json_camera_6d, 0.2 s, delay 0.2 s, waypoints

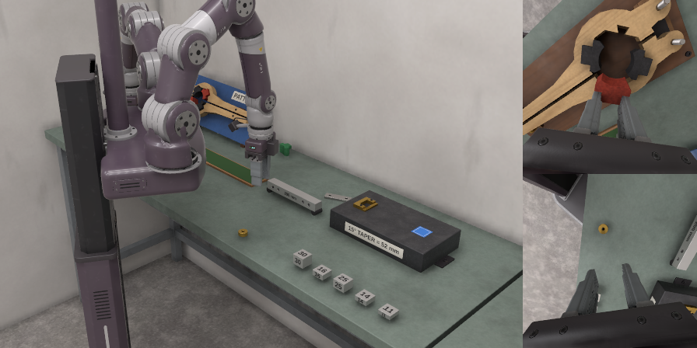R -2 10 1720, 0 90 44, 42 -40 82, 38. L -460 -177 2314, 0 90 43, 4 -43 90, 27. Base. Camera 961, 0 -90 -44
{"right": {"position": [-0.002, 0.010, 1.720], "rotation": [-0.907, -0.184, 0.378, 0.420, -0.395, 0.817], "gripper": 0.038}, "left": {"position": [-0.460, -0.177, 2.314], "rotation": [-0.999, -0.015, 0.037, 0.040, -0.433, 0.900], "gripper": 0.027}, "base": [0.000, 0.000, 0.000]}

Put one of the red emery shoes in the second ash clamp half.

{"right": {"position": [-0.002, 0.010, 1.720], "rotation": [-0.907, -0.184, 0.378, 0.420, -0.397, 0.816], "gripper": 0.038}, "left": {"position": [-0.460, -0.175, 2.315], "rotation": [-0.999, -0.014, 0.035, 0.037, -0.433, 0.900], "gripper": 0.000}, "base": [0.000, 0.000, 0.000]}
